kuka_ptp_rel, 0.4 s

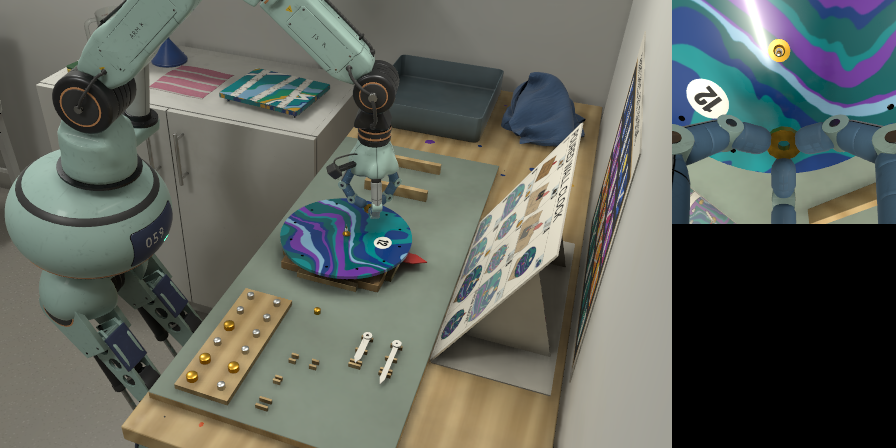R joints -9 28 96 -2 47 -106, 501 84 89, 1 0 -100, -45 89 0, 19, tips 0 -19 133, 16 8 132, -14 8 132. Torso joints 265. Base. Camera 820 -978 836, -28 77 -58, 93 36 2

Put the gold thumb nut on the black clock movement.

PTP_REL {A1 2.67, A2 -2.24, A3 4.27, A4 0.45, A5 -2.13, A6 -30.26}
GRIP(4.4)
